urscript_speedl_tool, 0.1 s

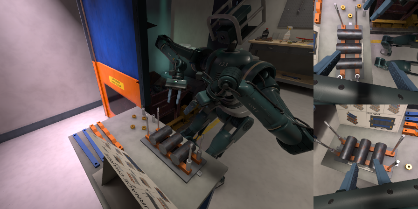R 83 392 670, -22 77 -60, -94 0 34, 36. L 173 343 525, -26 83 49, 88 0 47, 110. Base. Camera 1369, -1 52 85, 100 2 0

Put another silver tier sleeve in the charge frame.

speedl(in_tool([0.000, 0.000, 0.000, 0.00, 0.00, 0.00]), a=5) # right
rq_move(171) # right
speedl(in_tool([0.000, 0.000, 0.000, 0.00, 0.00, 0.00]), a=5) # left
rq_move(0) # left
set_base([-0.020, 0.007, -0.24])
